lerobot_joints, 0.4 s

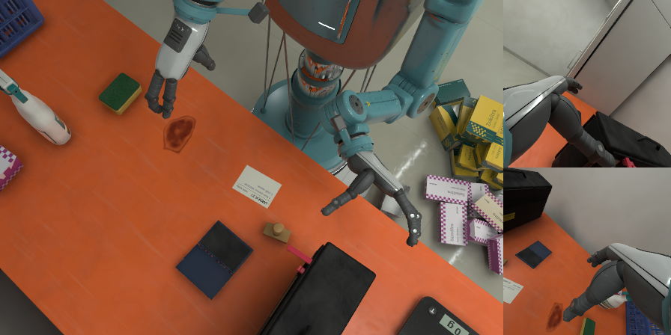R joints 103 11 -76 91 -118 97 -106, 518 1 1211, 0 0 -100, 100 0 0, 96, tips 15 -12 123, 21 106 124, 4 106 125. L joints 12 10 -11 123 -63 -82 134, 490 385 1123, 93 34 -15, 34 -94 -5, 96, tips 15 29 113, 21 -122 113, 4 -123 115. Torso joints 376. Camera 732 326 1842, -26 -22 -94, -65 76 0
{"right_j1.pos": 102.8, "right_j2.pos": 11.5, "right_j3.pos": -75.7, "right_j4.pos": 90.5, "right_j5.pos": -118.2, "right_j6.pos": 97.4, "right_j7.pos": -106.4, "right_grip.pos": 100, "right_thumb_x.pos": 15.0, "right_thumb_y.pos": -12.0, "right_thumb_z.pos": 123.1, "right_index_x.pos": 21.2, "right_index_y.pos": 105.6, "right_index_z.pos": 124.3, "right_middle_x.pos": 4.0, "right_middle_y.pos": 106.3, "right_middle_z.pos": 125.3, "left_j1.pos": 12.1, "left_j2.pos": 10.2, "left_j3.pos": -10.7, "left_j4.pos": 123.0, "left_j5.pos": -62.7, "left_j6.pos": -82.1, "left_j7.pos": 133.5, "left_grip.pos": 100, "left_thumb_x.pos": 15.2, "left_thumb_y.pos": 29.0, "left_thumb_z.pos": 113.4, "left_index_x.pos": 21.1, "left_index_y.pos": -122.4, "left_index_z.pos": 113.3, "left_middle_x.pos": 4.0, "left_middle_y.pos": -122.9, "left_middle_z.pos": 114.6, "t1.pos": 375.6}

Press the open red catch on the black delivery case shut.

{"right_j1.pos": 102.8, "right_j2.pos": 11.5, "right_j3.pos": -75.7, "right_j4.pos": 90.6, "right_j5.pos": -118.2, "right_j6.pos": 97.4, "right_j7.pos": -106.3, "right_grip.pos": 100, "right_thumb_x.pos": 15.0, "right_thumb_y.pos": -12.0, "right_thumb_z.pos": 123.1, "right_index_x.pos": 21.2, "right_index_y.pos": 105.6, "right_index_z.pos": 124.3, "right_middle_x.pos": 4.0, "right_middle_y.pos": 106.3, "right_middle_z.pos": 125.3, "left_j1.pos": 20.9, "left_j2.pos": 12.8, "left_j3.pos": -12.9, "left_j4.pos": 111.6, "left_j5.pos": -59.5, "left_j6.pos": -83.1, "left_j7.pos": 137.7, "left_grip.pos": 100, "left_thumb_x.pos": 15.2, "left_thumb_y.pos": 28.9, "left_thumb_z.pos": 113.3, "left_index_x.pos": 21.0, "left_index_y.pos": -122.0, "left_index_z.pos": 113.1, "left_middle_x.pos": 4.0, "left_middle_y.pos": -123.1, "left_middle_z.pos": 114.6, "t1.pos": 376.0}
